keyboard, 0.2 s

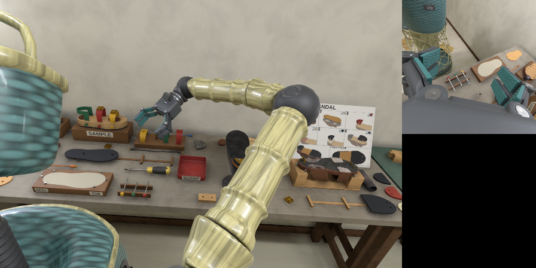R -163 519 829, -59 49 -64, -73 -1 68, 112. Base. Camera 787, 4 53 84, 100 -7 0

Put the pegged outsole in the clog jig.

> a34 f19 w13 i5 q13 l3
